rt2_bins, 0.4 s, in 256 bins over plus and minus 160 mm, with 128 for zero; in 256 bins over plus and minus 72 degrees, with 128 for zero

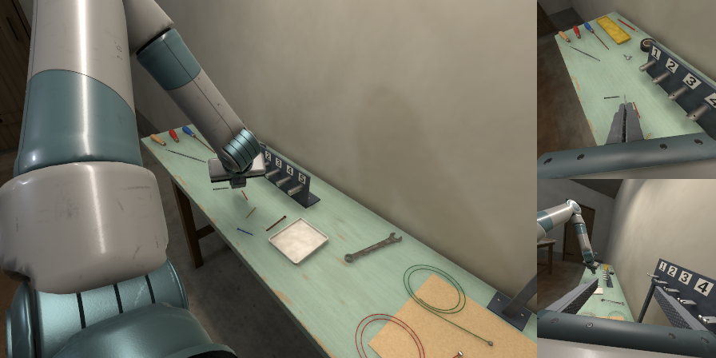R 487 -109 340, 31 95 -11, 95 -29 12, 128. L 425 627 58, 27 56 -78, 90 -44 0, 4. Camera 108 69 537, 50 64 -59, 79 -62 0

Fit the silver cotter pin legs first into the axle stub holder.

0 128 128 128 128 128 128 0 129 128 131 127 127 129 255
